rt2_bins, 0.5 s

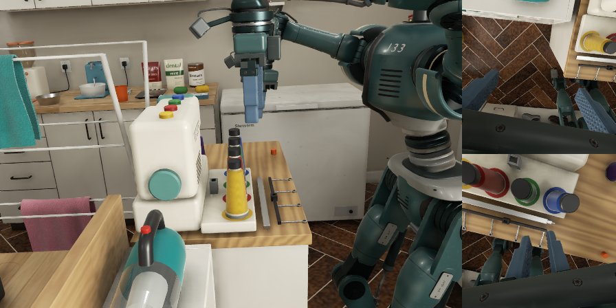R 430 -87 221, 13 -2 -99, 35 -93 7, 22. L 501 306 328, 0 0 -100, -26 -96 0, 110. Base. Camera 618 960 480, -10 -94 -33, -99 13 -5

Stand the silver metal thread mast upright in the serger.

0 124 135 91 125 119 198 203 128 128 128 128 128 128 0 128 128 128
